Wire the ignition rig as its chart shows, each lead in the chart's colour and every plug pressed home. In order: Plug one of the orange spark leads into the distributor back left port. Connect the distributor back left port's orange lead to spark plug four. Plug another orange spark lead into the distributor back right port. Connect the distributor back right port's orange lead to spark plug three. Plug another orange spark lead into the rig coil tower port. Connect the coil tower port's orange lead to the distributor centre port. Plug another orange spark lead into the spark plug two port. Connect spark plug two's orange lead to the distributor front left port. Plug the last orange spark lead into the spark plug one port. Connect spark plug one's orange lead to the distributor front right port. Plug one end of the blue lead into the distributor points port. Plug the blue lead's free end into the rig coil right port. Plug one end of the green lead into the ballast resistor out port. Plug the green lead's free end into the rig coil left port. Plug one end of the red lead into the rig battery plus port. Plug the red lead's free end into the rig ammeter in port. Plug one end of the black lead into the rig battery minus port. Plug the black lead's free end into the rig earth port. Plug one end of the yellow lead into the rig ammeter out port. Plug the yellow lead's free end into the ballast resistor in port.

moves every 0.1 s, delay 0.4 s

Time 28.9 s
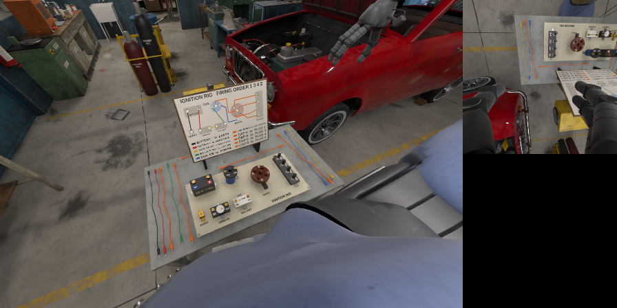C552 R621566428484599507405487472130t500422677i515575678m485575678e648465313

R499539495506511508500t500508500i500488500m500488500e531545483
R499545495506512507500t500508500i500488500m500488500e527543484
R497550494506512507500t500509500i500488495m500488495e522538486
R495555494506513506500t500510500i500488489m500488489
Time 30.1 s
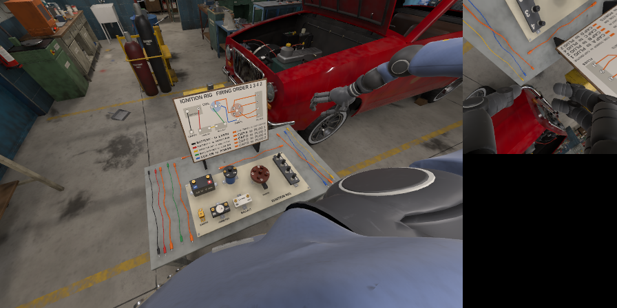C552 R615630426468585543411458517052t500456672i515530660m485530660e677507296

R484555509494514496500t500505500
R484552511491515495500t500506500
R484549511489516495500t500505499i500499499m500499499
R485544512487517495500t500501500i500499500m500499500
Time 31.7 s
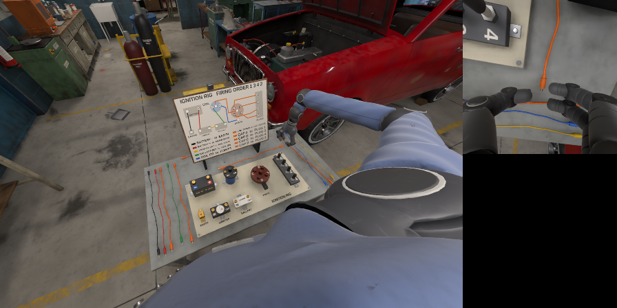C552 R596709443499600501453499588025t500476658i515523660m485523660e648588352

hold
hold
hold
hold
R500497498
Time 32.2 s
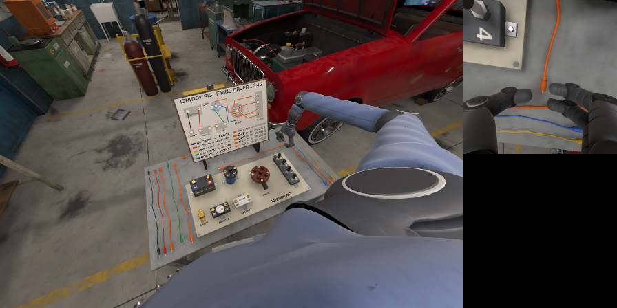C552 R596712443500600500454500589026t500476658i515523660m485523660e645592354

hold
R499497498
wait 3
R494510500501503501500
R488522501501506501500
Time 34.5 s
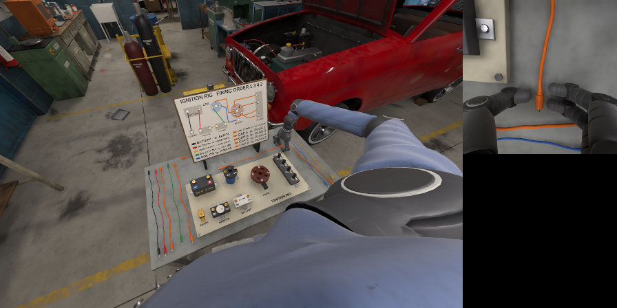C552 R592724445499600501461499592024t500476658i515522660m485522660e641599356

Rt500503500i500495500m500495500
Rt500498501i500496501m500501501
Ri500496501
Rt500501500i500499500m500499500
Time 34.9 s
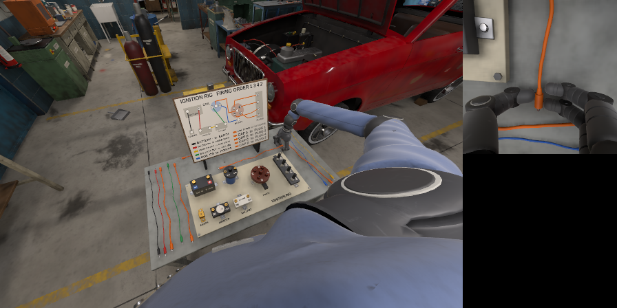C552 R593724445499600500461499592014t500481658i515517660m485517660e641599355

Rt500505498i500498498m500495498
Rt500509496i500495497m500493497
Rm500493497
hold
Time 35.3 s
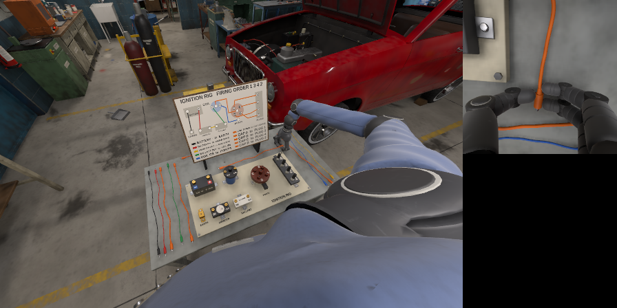C552 R593724445499600500461499592010t500481658i515512660m485515660e641599355

Rt500507497
hold
hold
R502487497t500511494i500491496m500490496
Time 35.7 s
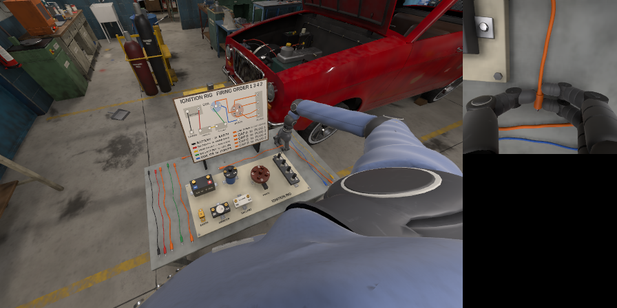C552 R593724445499600500461499592007t500483657i515512659m485514659e641599355

R505471496500501501500t500515492i500488494m500487494
R512452495501502504500
R519441492502503506500t500515491i500487493m500486493
R525436490502503508500
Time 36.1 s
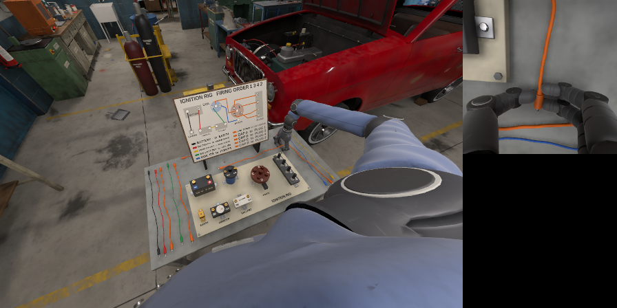C552 R593724445499600500461499592007t500483657i515512659m485514659e641599355

R528434489502503509500
R530435489502504510500
R531437488502504510500
R532437488502503510500
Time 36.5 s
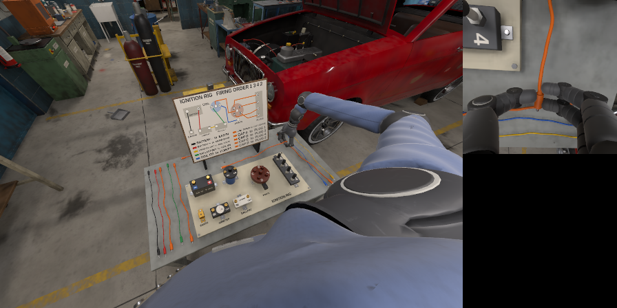C552 R597708442495600502463496593006t500484657i515511659m485513659e650588350

R532438487503503510500
R533439485503503510500
R535438484504502510500e519438461
R536440483504501511500e515443460
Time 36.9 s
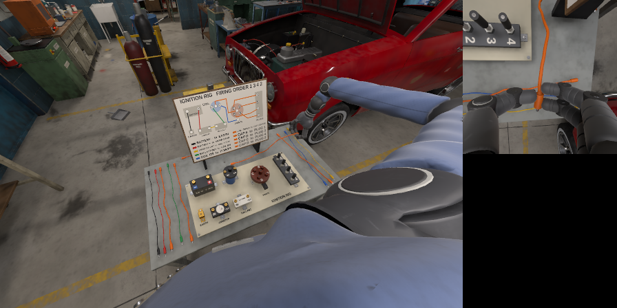C552 R608682438484598506469489594006t500484657i515511659m485513660e665567337

R537441482505501511500e512448458
R539442480505501510500
R539445478505500510500
R540446476506499510500
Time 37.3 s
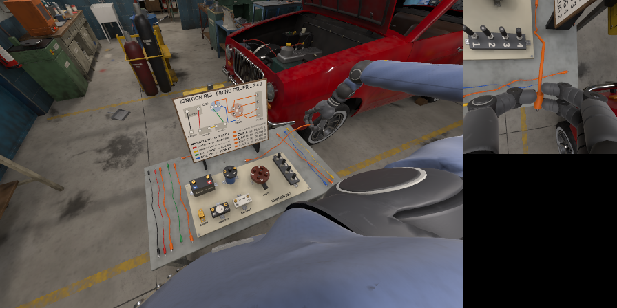C552 R621658433472595512475481595006t500484657i515511659m485513660e674540322

R541449473507498510500
R542453467507497510500
R540461462507495510500
R533475453508493511500
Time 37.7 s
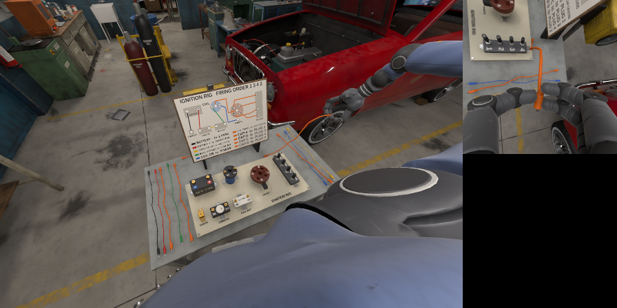C552 R637635426460589519479471593005t500484657i515511659m485513660e678518303

R521493447507492511500
R499515448504492511500
R478532455500492511500
R461541465498493510500
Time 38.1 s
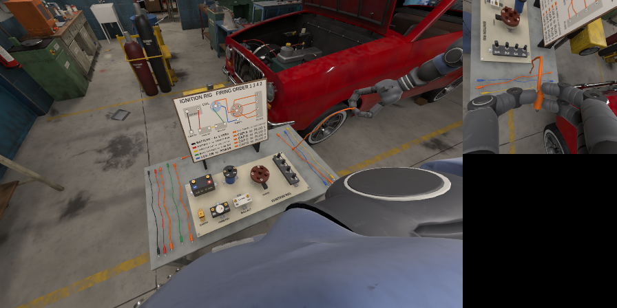C552 R653616413447581525480459589004t500485657i515510659m485513659e680506283

R454542472496494510500
R450539478494494509500
R447537481493494508500
R444535484492494508500
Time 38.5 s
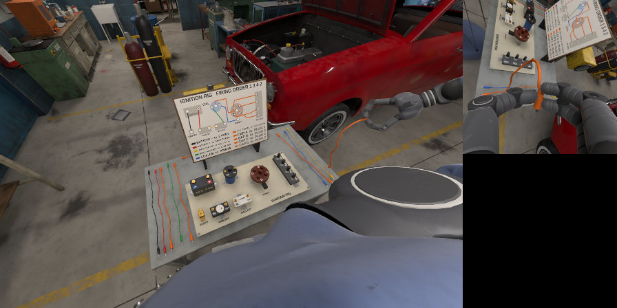C552 R653620394433570524478450584005t500485657i515510660m485513659e682508269

R444533485492495509500
R443530488491495509500
R441527489490495510500
R441524491489495510500
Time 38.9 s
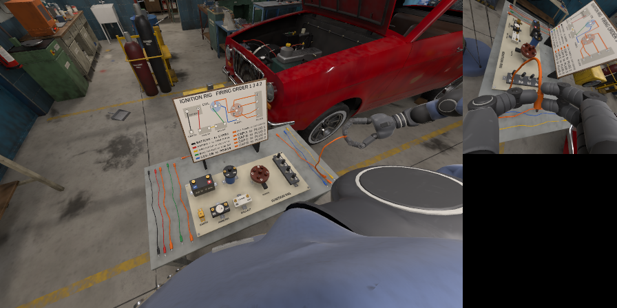C552 R633637383423562513477453585005t500485657i515510660m485513659e684517272

R441522493489495510500
R439521494489495510500
R439519495489496510500
R438518495488497511500
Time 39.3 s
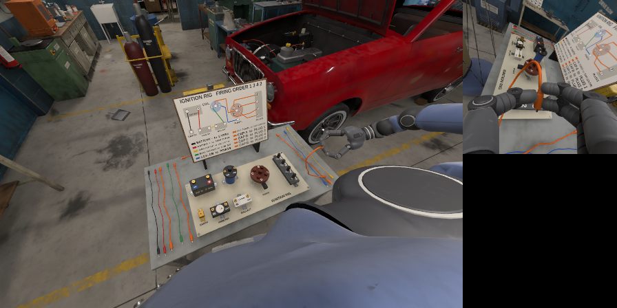C552 R609650378415552500476461589005t500485657i515510660m485513659e685528285

R440517495488497511500
R440517496488497511500
R440517496487498511500
R441516496487499511500
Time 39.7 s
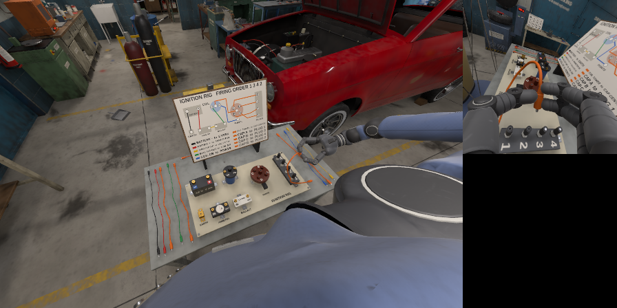C552 R584659375408538486475473593005t500485657i515510660m485513659e682541302

R444516497488500510500
R453514497490500509500
R464512497492501507500e474531533
R476511497495501505500
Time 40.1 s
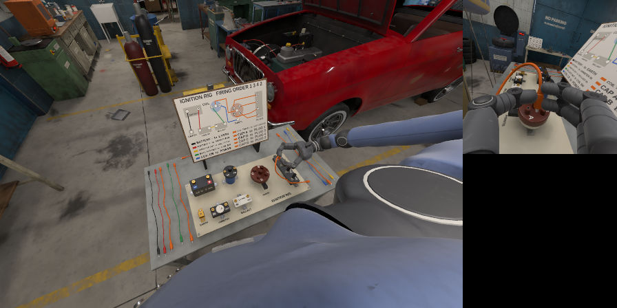C552 R559666374405520476473486595005t500485657i515510660m485513660e675554323

R484509498497501504500
R492506498
hold
hold
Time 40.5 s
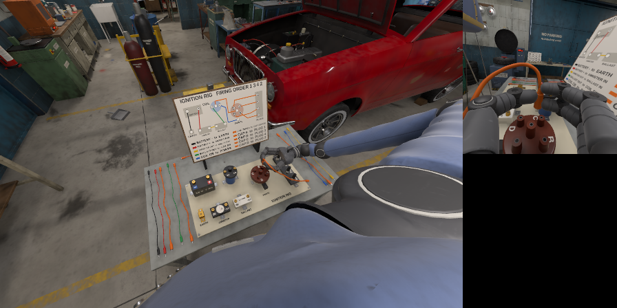C552 R540672373404504473473498596005t500485657i515510660m485513660e664568339

hold
hold
hold
hold
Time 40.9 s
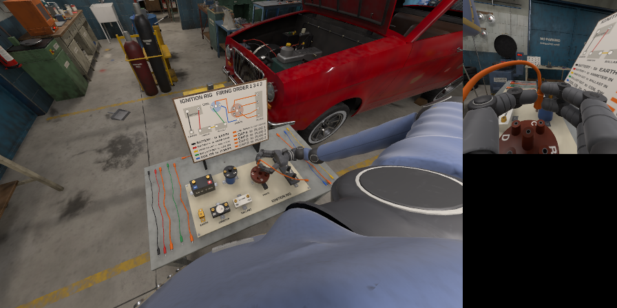C552 R536675373404500473473499596005t500485657i515510660m485513660e660573344

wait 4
R495503500502500503500
R492507501504500506500
R491510501505500506500
R493510500504500505500
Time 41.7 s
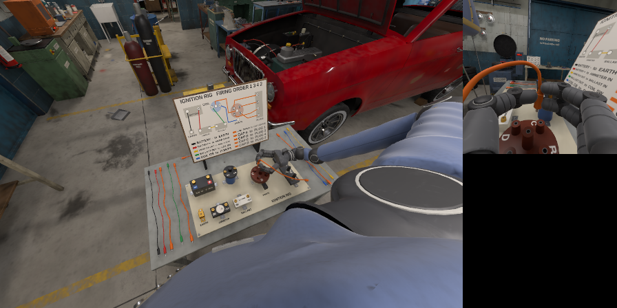C552 R536675373404500474474499596005t500485657i515510660m485513660e660573344

R496510499
R498509498501500502500
R499505498
R499501498500501500500
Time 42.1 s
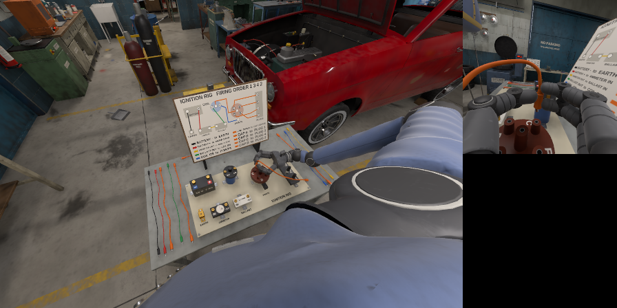C552 R533678374404495473474492596005t500485657i515510660m485513660e657579346

hold
hold
hold
hold
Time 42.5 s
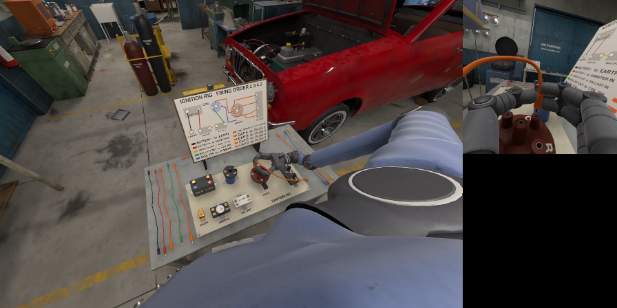C552 R533682374404492473474490596005t500485657i515510660m485513660e654584348

hold
hold
R501502500500500502500
R502505501501500504500e491521502
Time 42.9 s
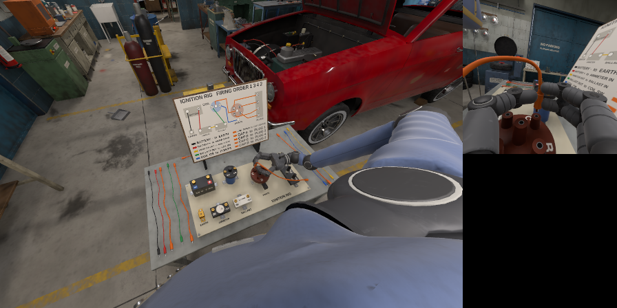C552 R533682374404493474474491596005t500485657i515510660m485513660e654584348

R500505499e491519503
R497502498500500502500
R495501497
R495501497
R496502497
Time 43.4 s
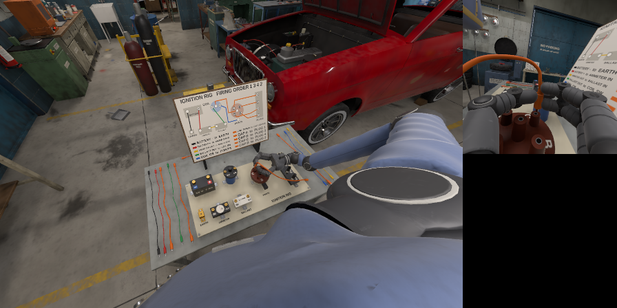C552 R534683375404490473474490596005t500485657i515510660m485513660e652587348

R496503497
R497505497
R498507497
R498509497
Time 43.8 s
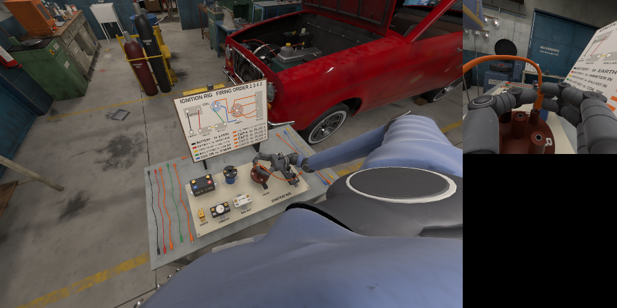C552 R533684375404489473475489596005t500485657i515510660m485513660e651590349

R499500502499500500500
hold
hold
hold
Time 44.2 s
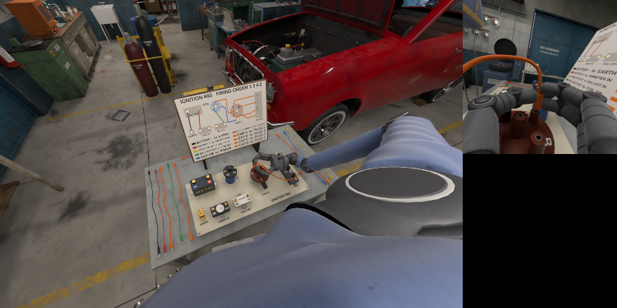C551 R533685377404489474475487596005t500485657i515510660m485513660e650591352

hold
R500498500
R501495499
R502492498
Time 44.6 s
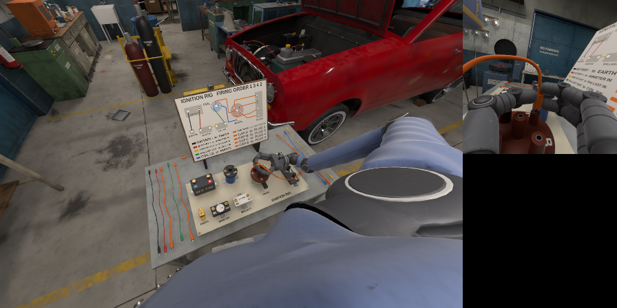C551 R534684378404488474475488596005t500485657i515510660m485513660e651591351

R502491496
hold
hold
hold
hold
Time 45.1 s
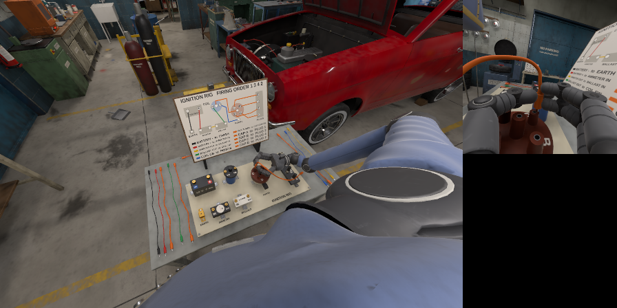C552 R534683375404488474475488596005t500485657i515510660m485513660e652589348

R499490499500502499500
R499481498500505499500
R500481497500513497500
R499488497501520496500
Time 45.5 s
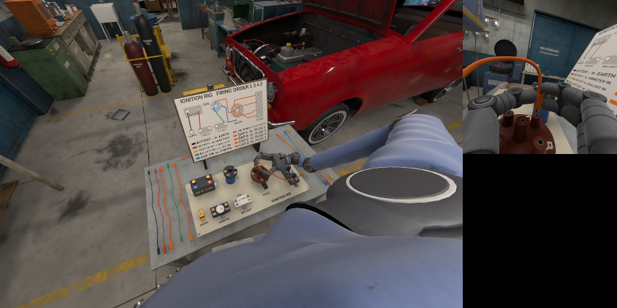C552 R534682374404488474475488596005t500485657i515510660m485513660e653587348

R499493496500524496500
R498496497500524498500
R498499498500523501500
R497501498500520503500e496517499
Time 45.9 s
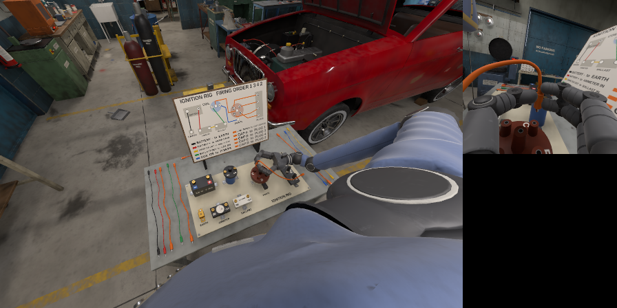C552 R534677374402490482483489598005t500485657i515510660m485513660e658581344

R497501497500517504500
R498501498501514503500
R499501497500509502500
hold
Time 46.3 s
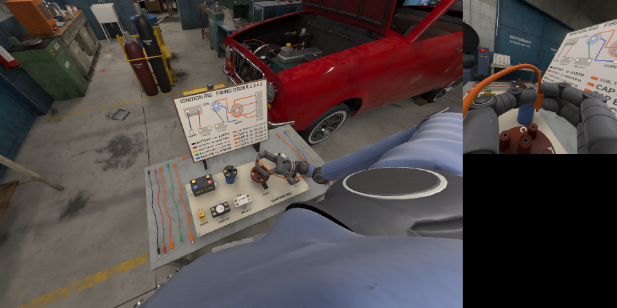C552 R533675375401493514515488598005t500485657i515510660m485513660e663579338

hold
hold
hold
R499498499500501500500
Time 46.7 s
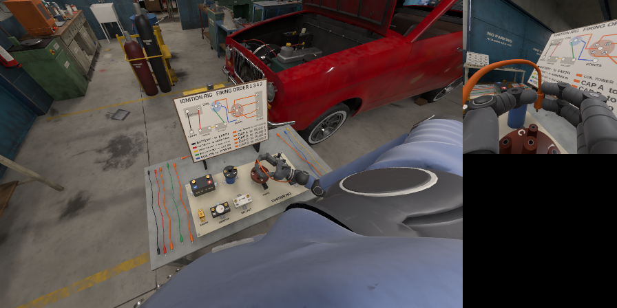C552 R533676375406489533534489593005t500485657i515510660m485513660e661585338

hold
hold
hold
hold
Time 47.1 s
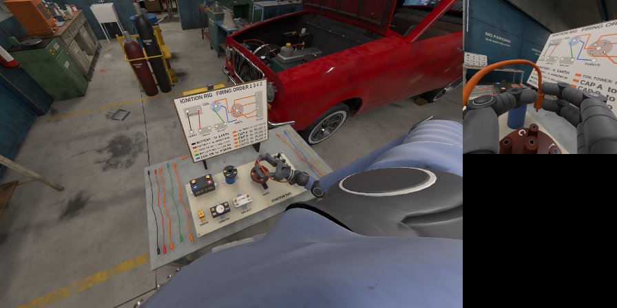C552 R533676375406489533535490593005t500485657i515510660m485513660e661585338

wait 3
R499499499
hold
hold
R499499498
hold
hold
R499503499499498499500
R499508499498496497500
R500511499498496496500
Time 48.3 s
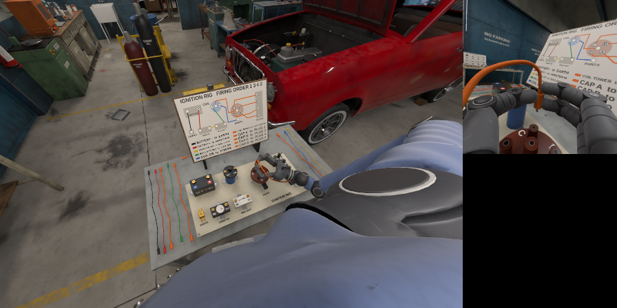C552 R533676375407489534535490593005t500485657i515510660m485513660e661586338

R500511499
R500508498499499499500
hold
hold
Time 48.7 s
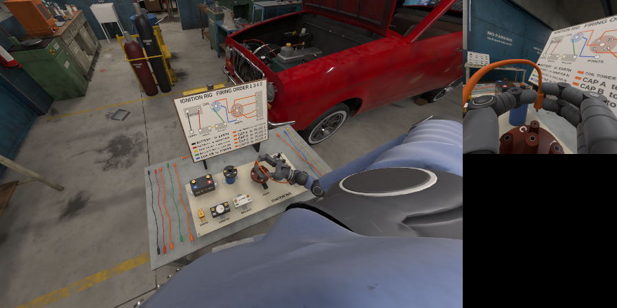C552 R533678375405492531532490594005t500485657i515510660m485513660e661585338

R499499499
R499499499
hold
hold
